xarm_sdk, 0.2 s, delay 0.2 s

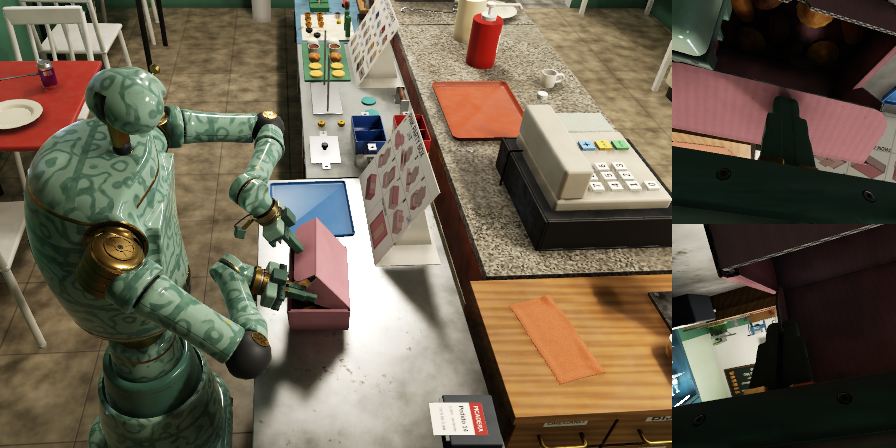R 455 -87 936, 93 -8 -36, 10 100 3, 2. L 428 25 994, 53 -3 -84, 5 100 -1, 0. Base. Camera 384 -1093 2045, 9 75 -66, 99 -10 3
right.set_servo_cartesian([454.9, -86.7, 936.1, 175.5, 69.0, 170.3])
right.set_gripper_position(17)
left.set_servo_cartesian([427.6, 25.4, 994.1, -179.5, 32.4, 177.6])
left.set_gripper_position(0)
base.move(0.0, 0.0, 0.0)

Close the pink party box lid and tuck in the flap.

right.set_servo_cartesian([454.8, -86.7, 937.1, 174.8, 69.4, 169.6])
right.set_gripper_position(141)
left.set_servo_cartesian([428.0, 26.6, 993.0, -179.6, 32.2, 177.5])
